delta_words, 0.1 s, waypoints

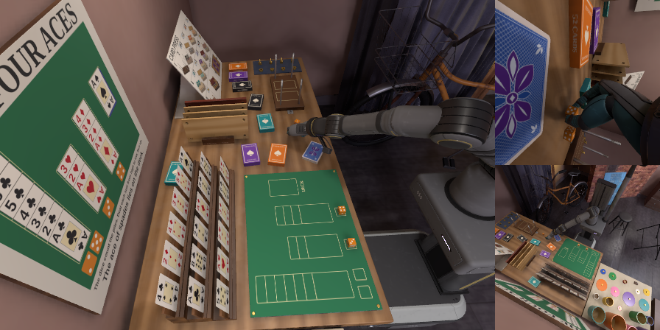R 150 686 723, 6 71 70, -100 0 8, 7, tips 13 26 105, 13 53 106, 5 37 56. Base. Camera 1524, -3 77 64, 100 4 0

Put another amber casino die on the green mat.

R right 2 up 11 near 8 close 7t501509498i501492498m500500500 B500500500
